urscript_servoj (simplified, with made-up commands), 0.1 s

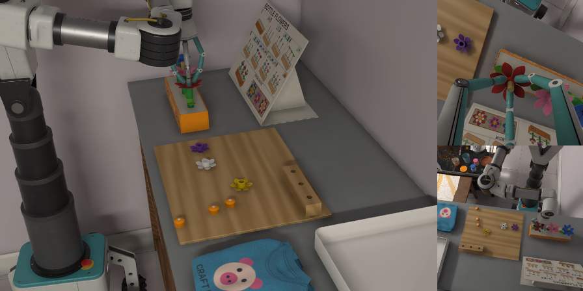R joints 79 14 -87 109 79 -94 5, 481 94 953, 2 1 -100, 2 100 1, 19, tips 0 -15 199, 14 8 199, -15 8 199. Torso joints 409. Base. Camera 401 -1555 1709, 8 85 -52, 99 -13 -5
servoj([1.3844, 0.2515, -1.5114, 1.8978, 1.3713, -1.6369, 0.0813])
rq_move(227)
set_thumb([0.000, -0.015, 0.199])
set_index([0.014, 0.008, 0.199])
set_middle([-0.015, 0.008, 0.199])
set_torso([0.409])
set_base([0.000, 0.000, 0.0000])

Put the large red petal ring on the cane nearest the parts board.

servoj([1.3922, 0.2513, -1.5030, 1.8987, 1.3816, -1.6442, 0.0818])
rq_move(222)
set_thumb([0.000, -0.017, 0.199])
set_index([0.016, 0.009, 0.199])
set_middle([-0.017, 0.009, 0.199])
